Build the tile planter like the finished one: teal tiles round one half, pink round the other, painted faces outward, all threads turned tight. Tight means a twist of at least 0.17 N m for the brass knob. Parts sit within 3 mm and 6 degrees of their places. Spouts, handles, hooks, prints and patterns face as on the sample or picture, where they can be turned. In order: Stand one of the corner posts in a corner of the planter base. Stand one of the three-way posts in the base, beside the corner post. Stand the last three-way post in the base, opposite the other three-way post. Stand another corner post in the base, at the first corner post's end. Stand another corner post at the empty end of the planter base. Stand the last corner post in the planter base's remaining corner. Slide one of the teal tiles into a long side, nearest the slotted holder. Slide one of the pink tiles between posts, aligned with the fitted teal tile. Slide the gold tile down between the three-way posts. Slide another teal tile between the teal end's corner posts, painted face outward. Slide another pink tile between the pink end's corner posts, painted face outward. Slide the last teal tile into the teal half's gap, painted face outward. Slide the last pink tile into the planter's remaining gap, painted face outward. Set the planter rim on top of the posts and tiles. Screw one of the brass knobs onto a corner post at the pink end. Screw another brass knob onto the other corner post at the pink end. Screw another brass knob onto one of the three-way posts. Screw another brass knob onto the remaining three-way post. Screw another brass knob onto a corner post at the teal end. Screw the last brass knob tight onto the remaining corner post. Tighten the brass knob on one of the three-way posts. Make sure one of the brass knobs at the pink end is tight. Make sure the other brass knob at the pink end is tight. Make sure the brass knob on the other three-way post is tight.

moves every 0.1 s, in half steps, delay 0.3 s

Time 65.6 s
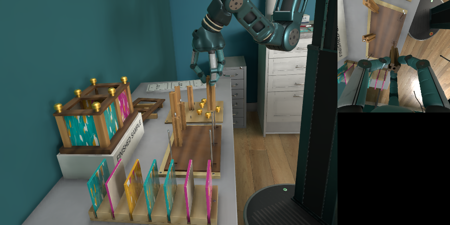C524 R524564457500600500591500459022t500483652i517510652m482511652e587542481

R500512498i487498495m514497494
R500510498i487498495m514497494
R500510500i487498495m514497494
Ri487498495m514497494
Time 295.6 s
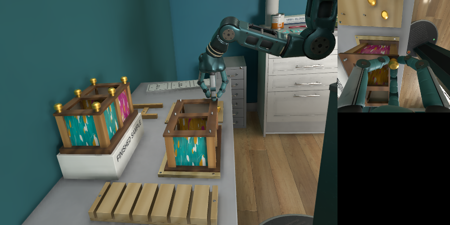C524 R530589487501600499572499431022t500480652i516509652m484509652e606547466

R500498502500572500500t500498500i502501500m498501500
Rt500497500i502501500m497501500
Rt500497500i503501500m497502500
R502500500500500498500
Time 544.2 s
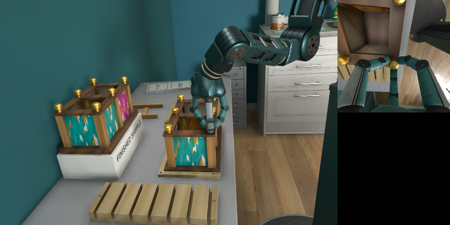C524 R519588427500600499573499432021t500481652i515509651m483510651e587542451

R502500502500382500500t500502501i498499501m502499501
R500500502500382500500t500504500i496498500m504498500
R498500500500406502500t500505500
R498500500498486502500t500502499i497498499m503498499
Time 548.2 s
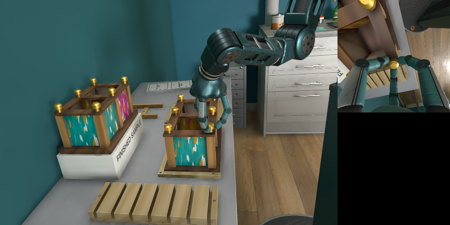C524 R519588427500600500550500413024t500479651i517510651m482510652e582540448

R500502500500426500500i499500499
R502502500500394500500
R502500502500384500500t500496502i503502501m498501501
R500500502500384500500t500504499i493496497m507496497
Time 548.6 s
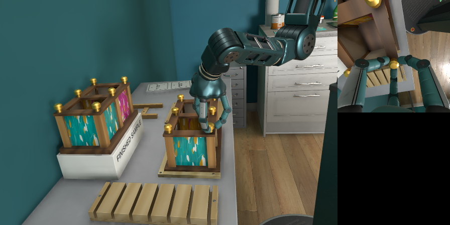C524 R519589427500600500562499421023t500480650i517510651m483510651e583541448

R500500502500384502500t500514494i482490490m518490490
R498500500500442502500t500521489i474485483m526485483
R498500500500530502500i476486484m524486484
R498500500500594500500i477487485
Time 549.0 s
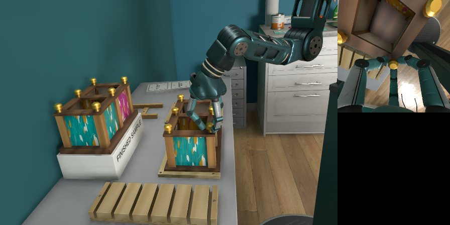C524 R519589427501600500600499491022t500480651i516509650m484509650e592544455

R498500500500616500500t500517491i478488486m522487485
R498500500500618500500t500508496i489494494m511494494
R498498502500616500500t500499500i499500500m500500501
R498498502502560500500i501500500m499500500
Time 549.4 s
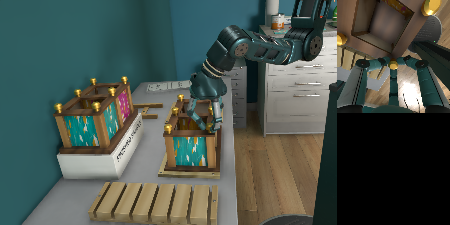C524 R519589427501600500595499468019t500481650i514508650m485509650e592544455

R498500502502472500500
R500502502500408500500
R502502502500386500500t500497502i503502502m497502502
R502500502500382500500t500501500i496498499m504498499
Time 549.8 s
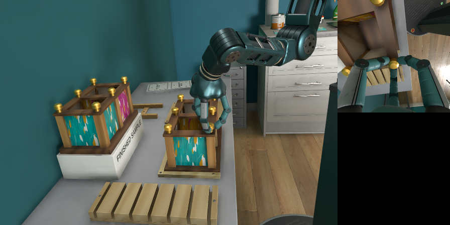C524 R519589427500600500563500423023t500480650i517510651m484509651e584541449

R502500502500384500500t500511495i485491492m515491492
R500500502500442502500t500521490i474485484m526485484
R500500502500530502500t500520490i476486484m525485483
R500498500500594500500
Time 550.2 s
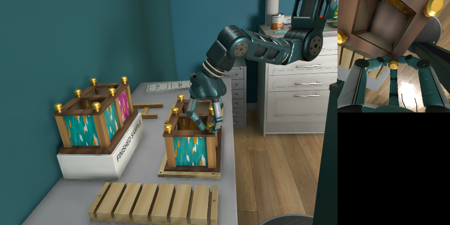C524 R519589427501600500600499491023t500479651i517510651m483510651e592544455

R498498500500616500500t500515492i481489488m521488487
R498498500502618500500t500508497i491495495m510494495
R498498502502618500500t500499500i499500500m500500501
R498498502500560500500i501500500m499500500
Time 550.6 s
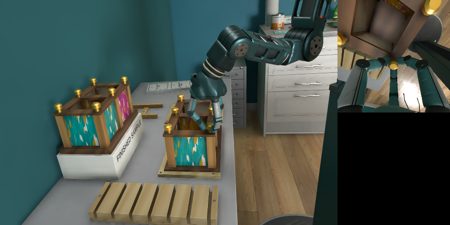C524 R519589427500600499595499468019t500481650i514508650m485509650e592544455

R500500502500470498500t500499500
R502500502500406498500m500500499
R502500502500386500500t500497501i503502501m497501501
R502500502500382502500t500505499i492496497m508495497
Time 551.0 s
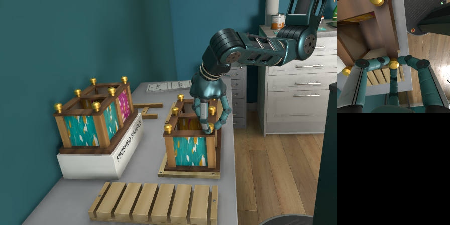C524 R519589427500600499563500422023t500480651i517510651m484509651e584541449

R500500502500384500500t500514494i482489490m519489490
R500500500500442502500t500521489i474485483m527484482
R500500500500530502500t500519490i477487485
R500500500500594500500t500517491m524486484
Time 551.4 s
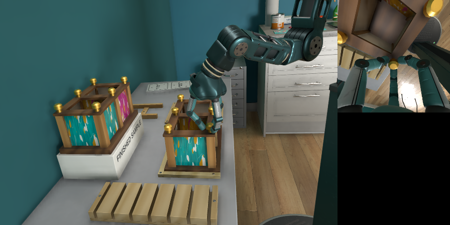C524 R519589427501600500600499491021t500480651i516509651m484509651e592544455

R498498500500614500500t500511495i486492492m517490491
R498498500500618500500t500505498i493496497m508495496
R498500500500616500500t500499500i499500500m501500500
R498500502500560500500i501500500m499500500
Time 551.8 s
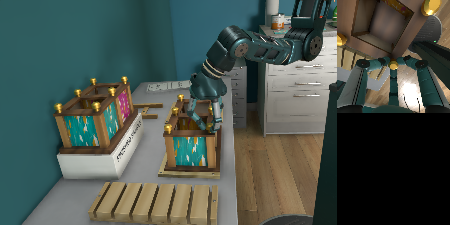C524 R519589427501600500595499468019t500481650i514508650m485509651e592544455

R500500502500470500500t500499500m499501500
R500500502500406500500i500500499
R502500502500386500500t500498501i502501501m498501501
R502500500500382500500t500502502
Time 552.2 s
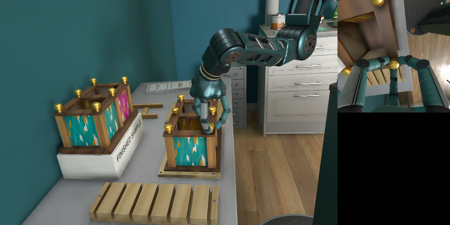C524 R519589427500600500563500422023t500480651i517510651m483510652e584541449

R502500500500382500500i503502502
R498500500500442502500t500501500i501501500
R500500500500532502500t500507496i489494495m511494495
R500500498500594500500t500514492i480488489m520488489
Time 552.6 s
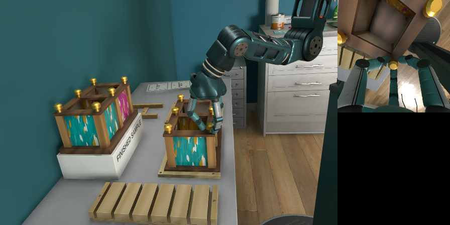C524 R519589427501600500600499491026t500479653i519511652m481511652e592544455

R500500500500614500500t500517492i479488489m522487488
R500498500500618500500t500508497i492495496m509495495
R498498500500618500500t500499501i503502501m498501501
R498498502502588500500t500498501i504502501m497502501
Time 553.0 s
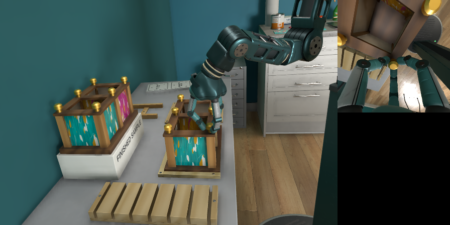C524 R519589427501600500595499468019t500481651i515509650m484509651e592544455

R498498502502542500500t500497500i504502500m497502500
R500500500i503502500m497502500
Rm498501500
R502500500500500500500t500498500i501501501
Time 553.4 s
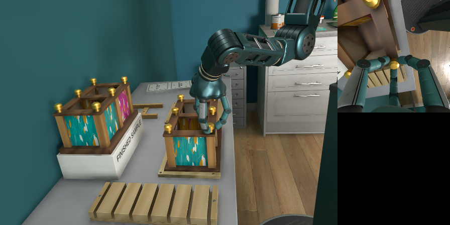C524 R519589427500600500552500414025t500480652i518510651m482510652e583541448

hold
R500500500500490500500i501500501m499501500
R500500498498448500500t500499500
R502500498498408500500
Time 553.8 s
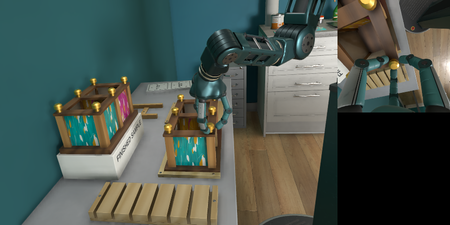C524 R519589427500600500550500413030t500477652i520512652m480512652e582540447

R502500502500386500500
R502500502500382500500t500503500i498499500m502499500
R502500502500384502500t500504500i496498500m504498500
R500500500500406502500t500504500
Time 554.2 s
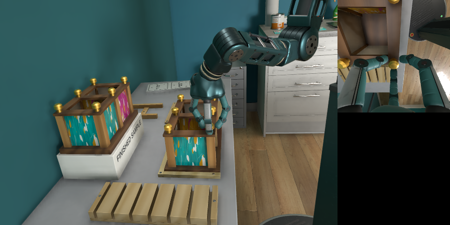C524 R519589427501600500582499443032t500476652i521512652m479512652e587542451

R498500500500484502500t500499500i496498500m504498500
R500500500500566500500t500502499i497498499m503498499
R500500500500610500500t500509496i490494495m510494495
R498498500500618500500t500511496i489493494m512493494
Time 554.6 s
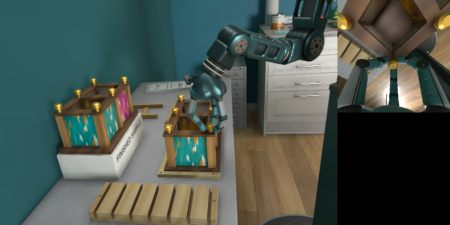C524 R519589427500600500600500510025t500479652i518510652m482510652e594545457

R498498500500618500500t500506497i494496496m507496496
R498498500502596500500t500499500i502501500m499500500
R498498500502514500500t500496501i506504501m495503501
R500498500500434500500t500495501i506504501m495503501
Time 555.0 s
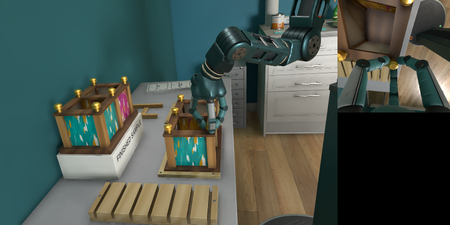C524 R519589427501600499580499440020t500480652i515508651m484509652e589543453

R502500502500392500500i505503501
R504500503500382500500t500503500i498499500m503498500
R502500500500382500500t500505500i496498500
R498500500498404502500t500505500
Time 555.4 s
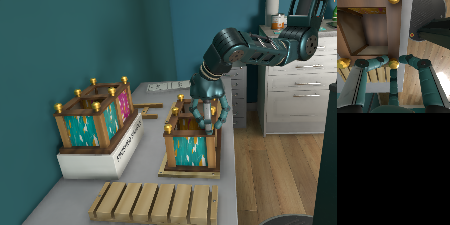C524 R519589427501600500582499442031t500476652i520512652m480512652e587542450

R498500500498484502500t500501500i499500500m501500500
R500500500500566500500t500504498i495497498m505497498
R500500500500608500500t500508496i491495495m510494495
R500500500502618500500t500507497i493496496m508495496
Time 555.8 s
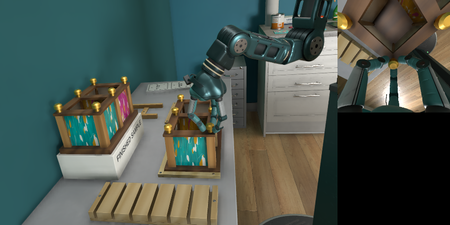C524 R519589427500600500599500510024t500479653i518510652m483510652e594545457

R500498500502620500500t500501500i499500500m501499500
R500498500502598500500t500498501i503502501m498501501
R500498502500516500500t500497500i503502501m497502500
R500500502500432500500t500497500i504502501m497502500
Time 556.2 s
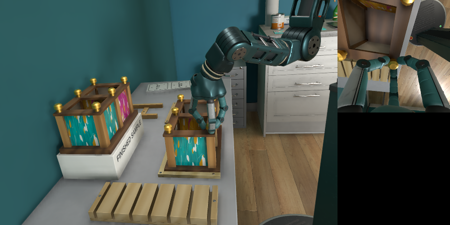C524 R519589427501600500580499440021t500480652i516509651m484509652e589543453

R502500502500390500500t500497500i503502500m497502500
R502498500500382500500t500504500i498499500m503498500
R502498500500382500500t500504499i496498499m504498499
R498500500500404502500t500511496i486492494m514492494
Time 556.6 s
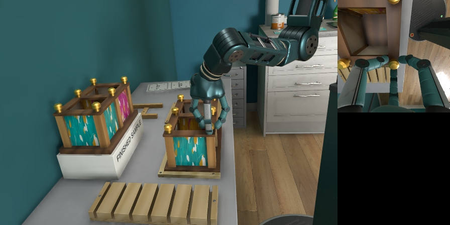C524 R519589427501600500582499443028t500477652i519511652m481511652e587542451

R498502500498484502500t500500499i498499500m501499500
R500500500498566500500t500505498i496497498m506496497
R500500500500610500500t500511495i489494494m513493493
R498500500502618500500t500510496i490494495m511494494
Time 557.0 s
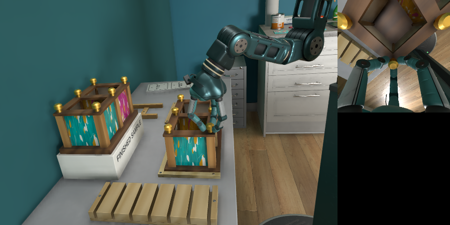C524 R519589427500600500599499510020t500480652i515509651m484509652e594545457

R498500500502618500500t500502499i498499499m503498499
R500498502502596500500t500498501i501501501m499501501
R500498502500516500500t500497500i502501500m498501500
R500500502500434500500t500497500i502501500m498501500
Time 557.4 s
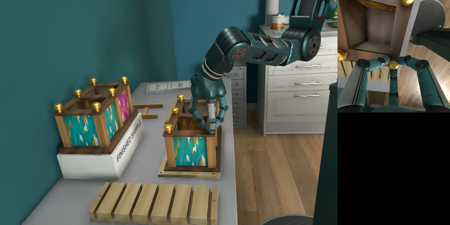C524 R519589427501600500580499440020t500480652i515509651m485509651e589543452

R502500502500390500500i502501500m498501500
R502500502500382500500t500503501i502501501m502499501
R500500500500382500500
R498500500500404502500t500504500
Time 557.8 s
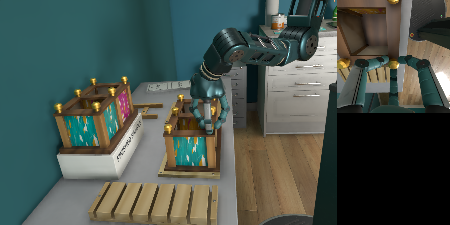C524 R519589427501600500582499442026t500477652i518510651m482510652e587542451

R498500500498484502500t500503498i496497498m505497497
R500500500498566500500t500508495i489493494m511493493
R500500500500608500500t500509495i487492493m513492492
R500498500502618500500t500505498i495497498m507496497
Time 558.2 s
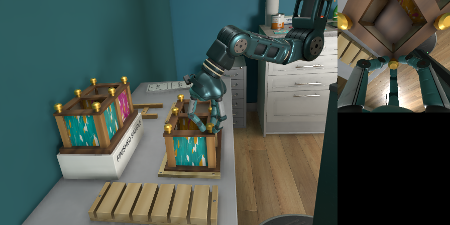C524 R519589427500600500600500510025t500480653i519511652m483510653e594545457

R500498500502618500500t500501500i500500501m501499500
R500498502502608500500t500499501i502501501m499501501
R500498502502566500500t500498500i503502500m498501500
R500498502500526500500t500498500i503502500m498501500
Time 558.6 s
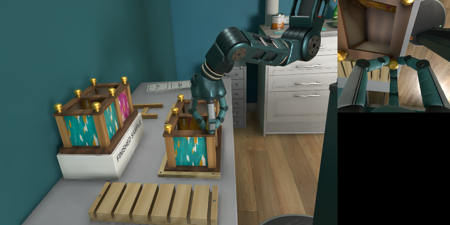C524 R519589427501600500580499440021t500480652i516509651m485509652e589543452

Rt500497500i503502500m498501500
Rt500498500i501501500
R500500500500488500500
R500502498500448500500m498501499
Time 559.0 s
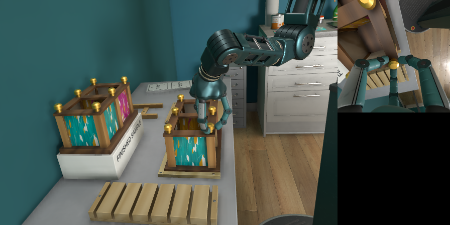C524 R519589427500600500550500413027t500478652i519511651m482510653e582540448

R502502498500408500500i501501501m498501500
R502500500500386500500m498501500
R502498502500384500500t500502500i499500501m503498500
R500498502500384500500t500504500i497498500m504497500
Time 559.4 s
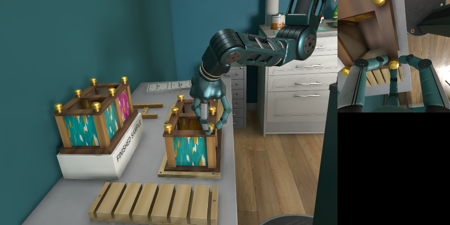C524 R519589427501600500569500427030t500476652i520511651m480511652e584541449

R498500502500404502500i496498500
R498500502500484502500t500499500i498499500m501500500
R500500500500566500500t500504498i494496497m507496497
R500500498500610500500t500510496i488493494m513492493
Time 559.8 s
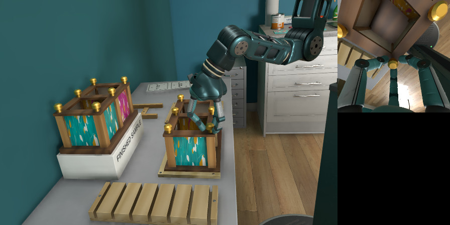C524 R519589427501600501600499500026t500478652i519511652m482510653e593545456

R498500500500618502500t500512495i487492493m515491492
R498500500500618502500t500507497i493496496m509495495
R498498502500596500500t500499500i501501500m500500499
R498498502500516500500t500495501i506503502m495503501
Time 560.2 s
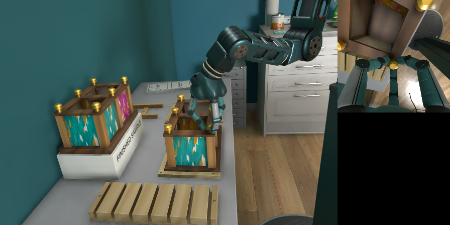C524 R519589427501600500591499458020t500480651i515509651m485509652e591544454

R500500502500434498500t500495501i506504502m494503501
R502500502500392498500i505503501m494503501
R502498500500384500500t500503500i498499500m503498500
R502498500500382502500t500505500i495497500
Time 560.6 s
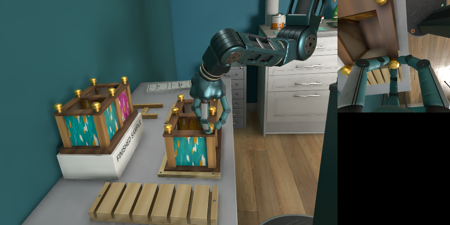C524 R518589427500600499569500428026t500478652i519511652m482510652e585541449

R500500500500404502500i495497500
R498500500500484502500t500501499i499499499m501499499
R500502500500566500500t500504498i495497497m505497497
R500500500500610500500t500508496i490494494m511494494
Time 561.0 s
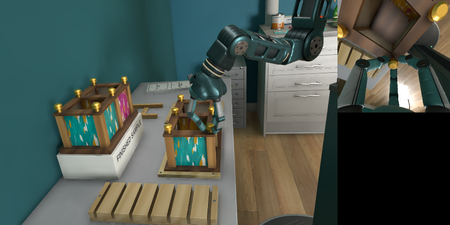C524 R519589427501600500600499501025t500479652i518510653m483510652e593545456

R500500500500618500500t500506497i492496496m508495496
R500498500500618500500t500501500i499499500m501499500
R500498502502596500500t500498501i502501501m498501501
R500498502502516500500t500498501i503502501m497501501
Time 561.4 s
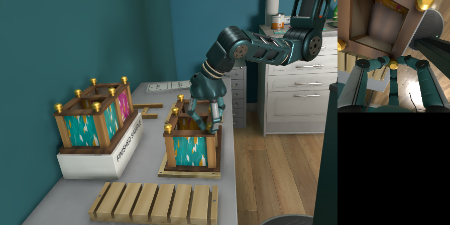C524 R519589427501600500591499458021t500480651i515509651m484509651e591544454

R500500500500434500500t500497500i503502500m497501500
R502500500500390500500i503502500
R502500502500382500500t500504500i497499500m503498500
R500500502500382500500t500504499i496498499m505497499
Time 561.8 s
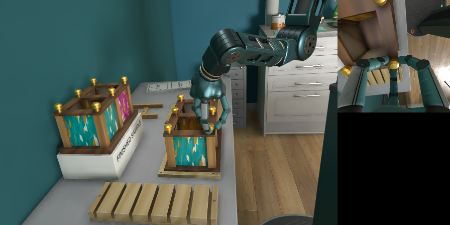C524 R519589427500600500569500427025t500478652i518510652m482510652e585541449

R498500500498404502500t500511496i486492494m514492494
R498500500500484502500t500499500i498499500m499500500
R500498500500566500500t500505498i495497498m506496497
R500498500500610500500t500509497i490494495m512493494
